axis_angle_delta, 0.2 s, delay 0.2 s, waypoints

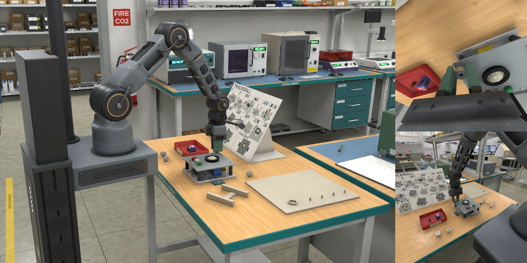R 508 48 87, 0 1 -100, -32 -95 -1, 24. Base. Camera -352 -1328 666, 47 83 -30, 87 -49 0

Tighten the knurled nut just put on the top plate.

position: 0.0 0.0 0.0; rotation: 0.00 0.00 -1.00 11.5; gripper: 1.5
base: 0.0 0.0 0.0
